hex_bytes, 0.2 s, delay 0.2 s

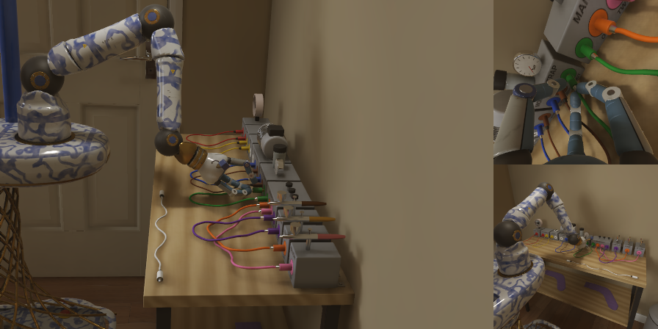R 42 619 1474, 85 51 11, -51 86 -5, 14, tips 0 -25 145, 9 5 144, -9 5 144. Base. Camera 660, 2 35 94, 100 -6 0

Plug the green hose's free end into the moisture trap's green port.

8098178098F48027F9D0B800825808800800800800800800800800800
